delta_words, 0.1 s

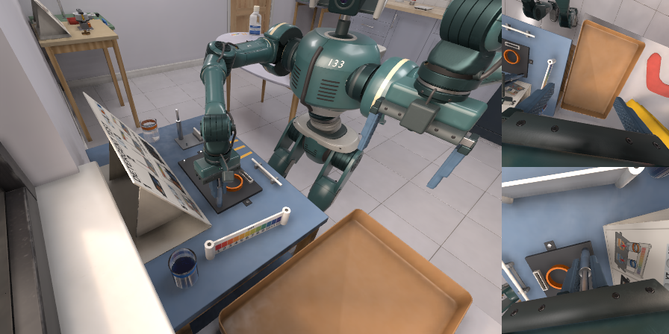R -56 522 473, 1 100 0, -81 0 -58, 18. L 262 252 315, 0 100 0, 68 0 -74, 110. Base. Camera 599, 4 67 74, 100 -7 0

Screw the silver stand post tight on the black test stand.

R near 1 cw 25 close 18 L down 1 near 1 B500500500
